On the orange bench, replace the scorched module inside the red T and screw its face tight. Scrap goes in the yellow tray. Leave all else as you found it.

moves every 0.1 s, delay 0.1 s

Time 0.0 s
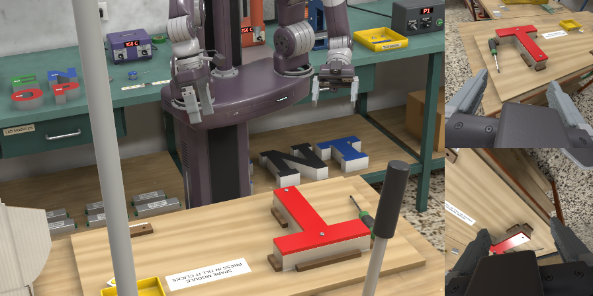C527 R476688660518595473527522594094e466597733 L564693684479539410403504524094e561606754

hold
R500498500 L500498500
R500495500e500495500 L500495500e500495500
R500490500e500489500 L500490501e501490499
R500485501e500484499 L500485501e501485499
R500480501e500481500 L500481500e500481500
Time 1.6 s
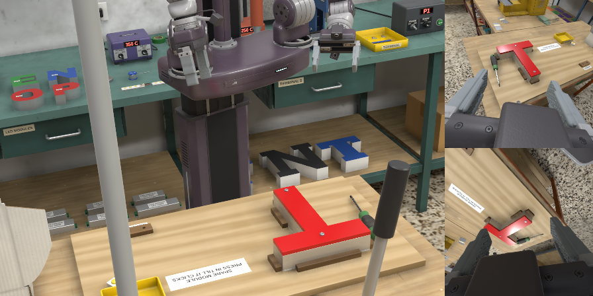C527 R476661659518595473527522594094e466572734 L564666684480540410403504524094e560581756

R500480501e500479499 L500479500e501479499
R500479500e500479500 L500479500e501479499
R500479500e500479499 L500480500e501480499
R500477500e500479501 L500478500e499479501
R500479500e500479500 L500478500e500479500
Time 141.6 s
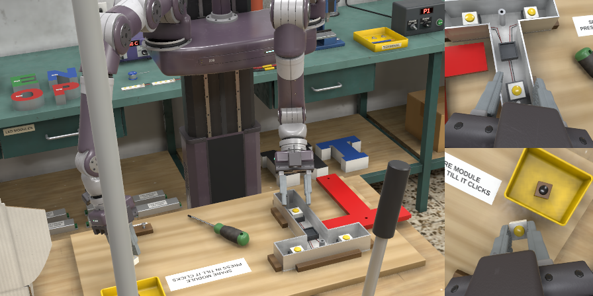C527 R442724562526595483446500416027e434609604 L532730614499576435400501503048e533617650

R552491520500487499500
R552492520500487500500
R552493521501486500500
R552494520501486499500
R552495520500486499500
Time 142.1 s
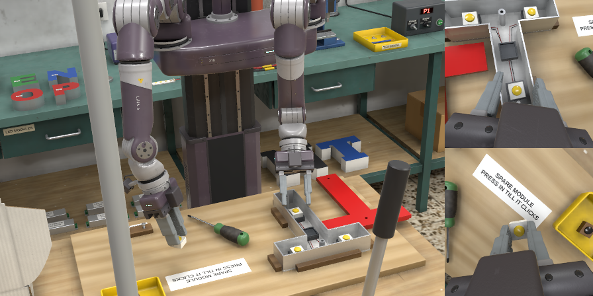C527 R466721571528595490466500406027e448602603 L532730614499576435400501503048e532617650

R551496521500486499500
R551497520500487499500
R551498520500487499500
R551498520500487500500
R551499520500486500500
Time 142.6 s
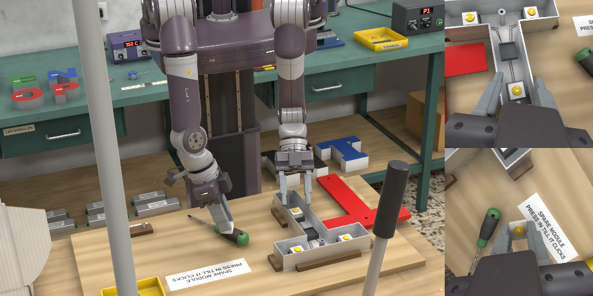C527 R497719583530595498492500400027e472599606 L532730614499576435400501503048e532616650

R551500520500486499500
R551501519500487499500
R551502519500487499500
R551503519500487500500
R549505518500487500500
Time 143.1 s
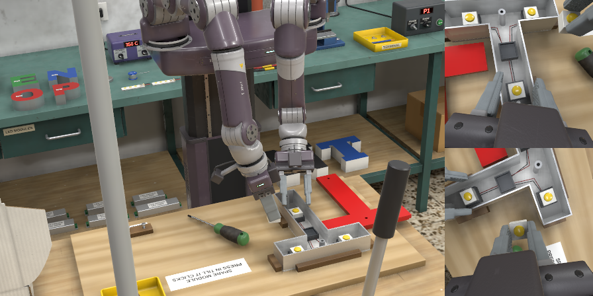C527 R521720592530595505515500401027e489601611 L532730614499576435400501503048e532616650

R545507517500488499500
R535510514500491499500
R524512509500494499500
R512511504
R504509501500499500500
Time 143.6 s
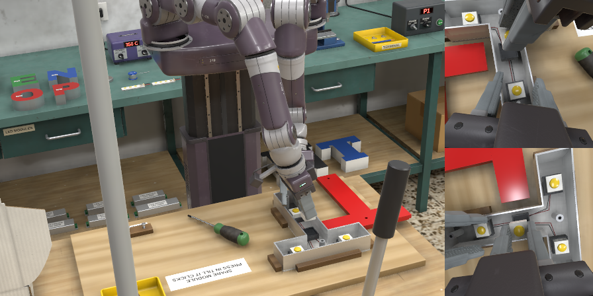C527 R540725599529595510532501405027e502608618 L532730614499576435400500503048e532616650

hold
R500501500
hold
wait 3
R498500500
hold
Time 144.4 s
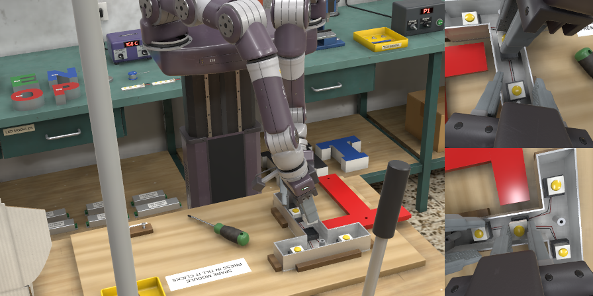C527 R541727599529595510532501405027e503611618 L532730614499576435400500503048e532616650

hold
hold
R499503500
R499508500
R500511500499501499500
R500512500
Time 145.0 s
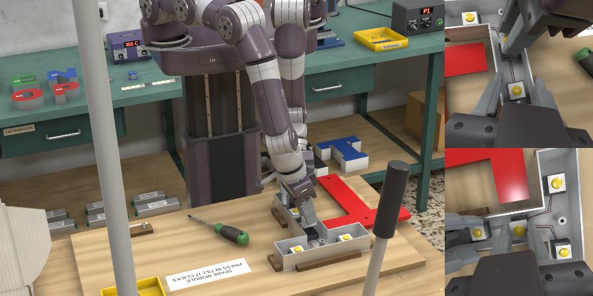C527 R540729599529595511532501405027e503613617 L532730614499576435400500503048e532616650

R500511500
R500509500
R501508500
R500508501
R501508501
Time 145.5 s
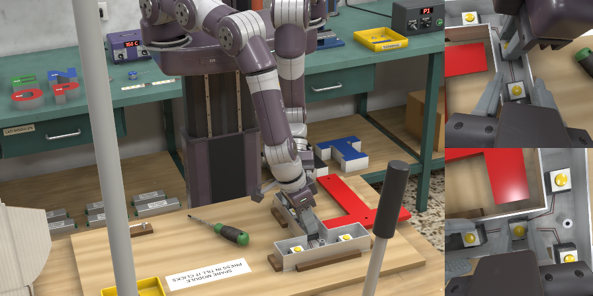C527 R540735599530595510531500405027e503619617 L532730614499576435400500503048e532616650

R501510501
R501513501
R501514501
R501514501
hold
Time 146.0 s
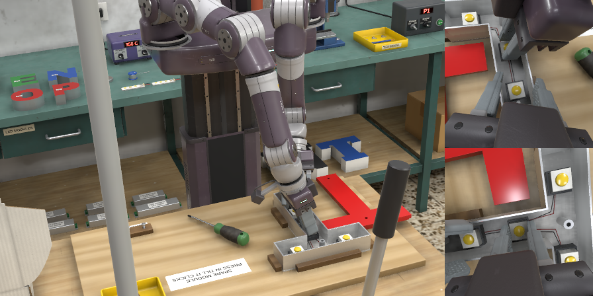C527 R540735599530595509531500405027e503620617 L532730614499576435400501503049e533617649

hold
R501509501
R500505501
R500501501
R499497501 L500503501501500501500
hold
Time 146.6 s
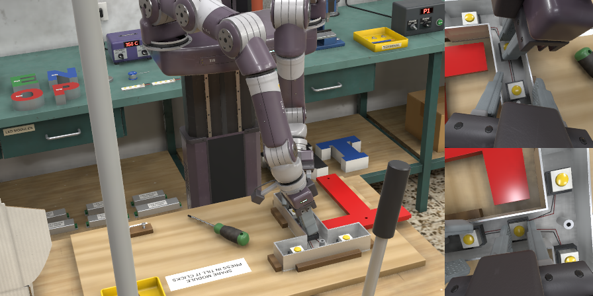C527 R540735599530595509531500405027e503619618 L532730614499576435400500503048e532616650

R499496501
hold
hold
R500496501500500500515
hold
hold
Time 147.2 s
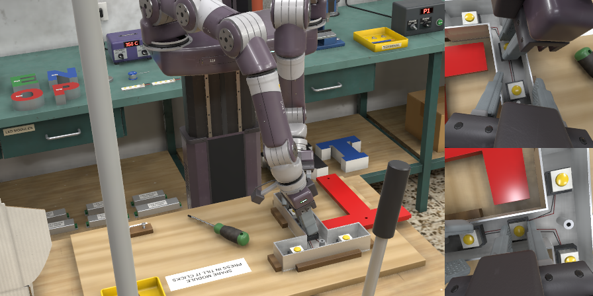C527 R540735599529595509531500405032e503619618 L532730614498576435400500503048e532616650

hold
R500497500 L500501501
R500490500 L500496501
R498480501 L504489502501499501508
R494470503501502499500 L510481503501497500500
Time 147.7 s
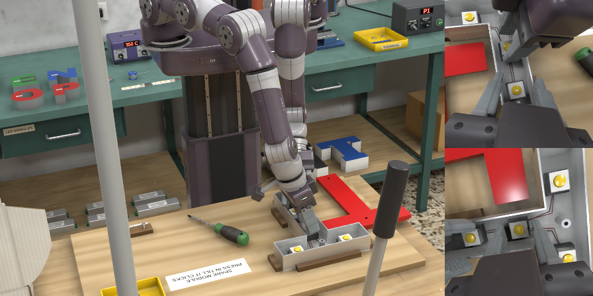C527 R540733598530595509531500405042e503616618 L532729614498577436400500503048e532616650

R485467505502506498497 L521480507501494500509
R473472506504512496500 L535485509502491500500
R461480507506517494497 L545492511503488500508
R451487508506522493500 L551499512503487500500
R446492508506525494500 L552505512503486500504
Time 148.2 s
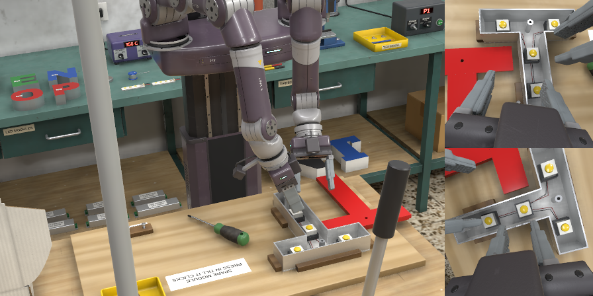C527 R530719600537593508515503401036e495600615 L547721617506579439400500490072e543607650

R444495508504527496500 L549510513503487500500
R444497508502529498496 L541510511503489500500
R444499508501531500500 L529508508502492500500
R443501507500532502500 L516505505501495500500
R443503505498534503500 L506502503
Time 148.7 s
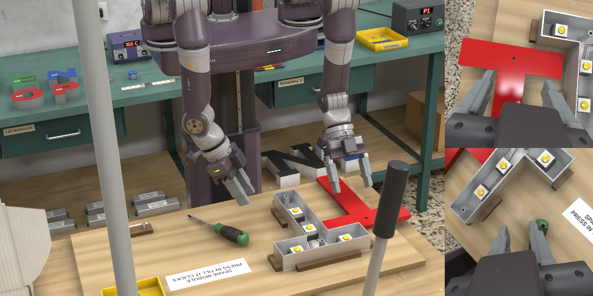C527 R500716603544589492465509407032e472595613 L570726622517582445404499470076e561609651

R445505505498535504496
R446506504497535504500e474508503
R448507504497535504500e476511501
R449508505497535504500e478514501 L500500500
R450510505497535503496
